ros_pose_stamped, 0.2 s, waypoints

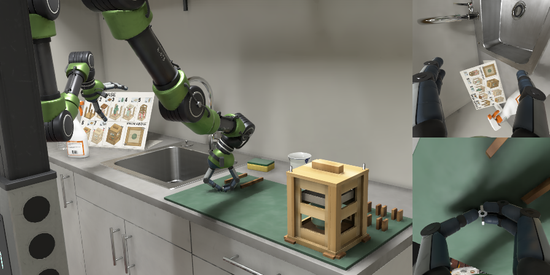R 553 -37 9, 0 0 -100, 77 -64 0, 6, tips 0 -13 129, 12 11 131, -12 11 131. L 461 481 291, 82 16 -54, -57 18 -80, 126, tips 0 75 145, 12 -74 147, -12 -74 147. Base. Camera -474 -1132 559, 64 73 -23, 74 -67 -5
right_pose: {position: {x: 0.5534, y: -0.0368, z: 0.0093}, orientation: {x: -0.907, y: -0.422, z: 0.001, w: 0.001}}
right_gripper: {position: 0.0060}
right_thumb: {thumb_x: 0.0000, thumb_y: -0.0125, thumb_z: 0.1291}
right_index: {index_x: 0.0115, index_y: 0.0108, index_z: 0.1307}
right_middle: {middle_x: -0.0115, middle_y: 0.0105, middle_z: 0.1306}
left_pose: {position: {x: 0.4611, y: 0.4810, z: 0.2909}, orientation: {x: -0.590, y: 0.651, z: -0.246, w: 0.408}}
left_gripper: {position: 0.1261}
left_thumb: {thumb_x: 0.0000, thumb_y: 0.0752, thumb_z: 0.1454}
left_index: {index_x: 0.0115, index_y: -0.0740, index_z: 0.1466}
left_middle: {middle_x: -0.0115, middle_y: -0.0740, middle_z: 0.1466}
base: {forward: 0.0000, left: 0.0000, turn_left: 0.000}

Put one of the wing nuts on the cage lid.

right_pose: {position: {x: 0.5530, y: -0.0377, z: 0.0133}, orientation: {x: -0.907, y: -0.421, z: -0.002, w: 0.000}}
right_gripper: {position: 0.0000}
right_thumb: {thumb_x: 0.0000, thumb_y: -0.0097, thumb_z: 0.1278}
right_index: {index_x: 0.0115, index_y: 0.0078, index_z: 0.1290}
right_middle: {middle_x: -0.0115, middle_y: 0.0076, middle_z: 0.1290}
left_pose: {position: {x: 0.4607, y: 0.4806, z: 0.2913}, orientation: {x: -0.590, y: 0.651, z: -0.247, w: 0.409}}
left_index: {index_x: 0.0115, index_y: -0.0741, index_z: 0.1465}
left_middle: {middle_x: -0.0115, middle_y: -0.0741, middle_z: 0.1465}
base: {forward: -0.0005, left: -0.0006, turn_left: 0.000}
